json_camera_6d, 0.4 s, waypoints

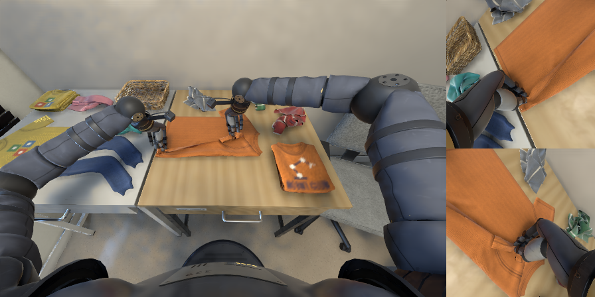R 39 -68 662, 9 82 57, -26 -53 81, 0, tips 15 39 124, 22 51 126, 5 50 125, -12 47 122, -28 49 110. L -246 -6 633, 0 83 55, -1 55 -83, 0, tips 16 -41 125, 21 -54 127, 4 -48 124, -13 -47 122, -28 -49 110. Base. Head 0 52. Camera 1328, 0 -61 -79
{"right": {"position": [0.039, -0.068, 0.662], "rotation": [-0.961, 0.222, -0.166, -0.262, -0.528, 0.808], "gripper": 0.000, "thumb": [0.015, 0.039, 0.124], "index": [0.022, 0.051, 0.126], "middle": [0.005, 0.050, 0.125], "ring": [-0.012, 0.047, 0.122], "little": [-0.028, 0.049, 0.110]}, "left": {"position": [-0.246, -0.006, 0.633], "rotation": [1.000, 0.007, -0.002, -0.006, 0.553, -0.833], "gripper": 0.000, "thumb": [0.016, -0.041, 0.125], "index": [0.021, -0.054, 0.127], "middle": [0.004, -0.048, 0.124], "ring": [-0.013, -0.047, 0.122], "little": [-0.028, -0.049, 0.110]}, "base": [0.000, 0.000, 0.000], "head": [0.001, 0.909]}

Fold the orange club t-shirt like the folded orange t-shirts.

{"right": {"position": [0.039, -0.058, 0.685], "rotation": [-0.943, 0.265, -0.203, -0.314, -0.496, 0.810], "gripper": 0.000, "thumb": [0.020, 0.076, 0.104], "index": [0.018, 0.029, 0.116], "middle": [0.005, 0.039, 0.119], "ring": [-0.012, 0.048, 0.122], "little": [-0.028, 0.050, 0.110]}, "left": {"position": [-0.246, -0.002, 0.641], "rotation": [1.000, 0.007, -0.002, -0.006, 0.531, -0.847], "gripper": 0.000, "thumb": [0.021, -0.080, 0.103], "index": [0.019, -0.029, 0.115], "middle": [0.005, -0.040, 0.120], "ring": [-0.013, -0.047, 0.122], "little": [-0.028, -0.050, 0.110]}, "base": [0.000, 0.000, 0.000], "head": [-0.001, 0.908]}
